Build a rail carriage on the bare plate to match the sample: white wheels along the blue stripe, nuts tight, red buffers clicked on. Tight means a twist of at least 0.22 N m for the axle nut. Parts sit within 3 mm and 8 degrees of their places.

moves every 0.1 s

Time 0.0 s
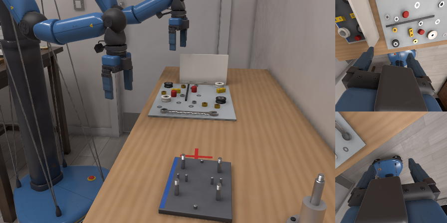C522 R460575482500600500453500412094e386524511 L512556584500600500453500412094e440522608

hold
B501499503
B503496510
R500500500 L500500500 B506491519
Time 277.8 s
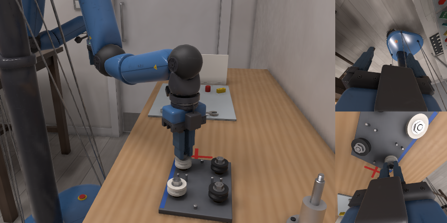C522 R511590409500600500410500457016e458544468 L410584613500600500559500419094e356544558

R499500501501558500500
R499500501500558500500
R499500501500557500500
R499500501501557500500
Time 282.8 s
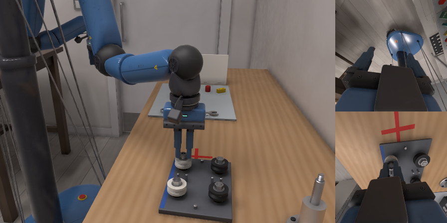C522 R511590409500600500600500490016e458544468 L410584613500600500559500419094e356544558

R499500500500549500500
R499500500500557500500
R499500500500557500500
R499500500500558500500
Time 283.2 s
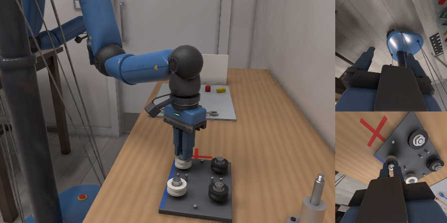C522 R511590409500600500562500421016e458544468 L410584613500600500559500419094e356544558

R499500500500558500500
R499500500500557500500
R499500501500557500500
R499500501500558500500
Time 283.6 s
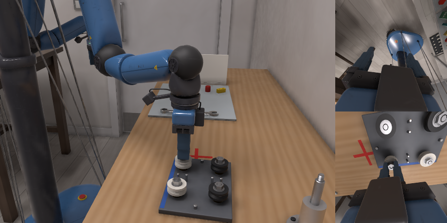C522 R511590409500600500477500403016e458544468 L410584613500600500559500419094e356544558

R499500501500558500500
R499500501501558500500
R499500501501557500500
R499500501500557500500
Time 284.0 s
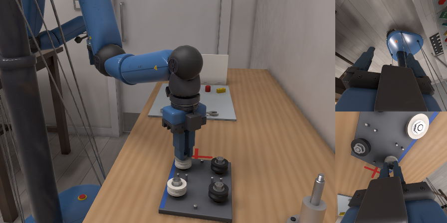C522 R511591409500600500410500457016e458544468 L410584613500600500559500419094e356544558

R499500501500558500500
R499500501500558500500
R499500501500557500500
R500500501501557500500
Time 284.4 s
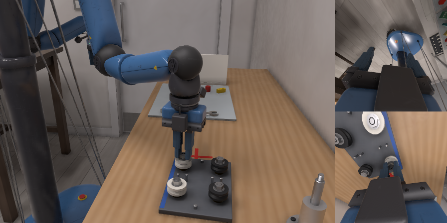C522 R511591409500600500406500533016e458544468 L410584613500600500559500419094e356544558

R500500501501558500500
R500500501500558500500
R500500501500557500500
R500500501500557500500
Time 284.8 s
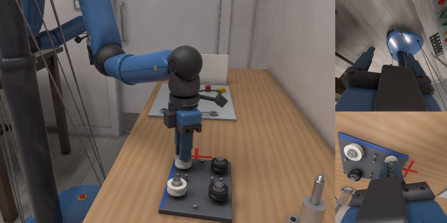C522 R511591409500600500477500597016e458544468 L410584613500600500559500419094e356544558

R500500501500557500500
R500500501500551500500
R500500500500543500510
R500500500500525500500
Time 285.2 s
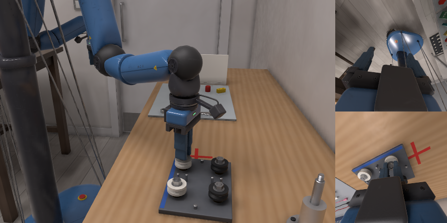C522 R511591409500600500552500586016e458544468 L410584613500600500559500419094e356544558

R500500500500508500500
hold
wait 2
R500499500
hold
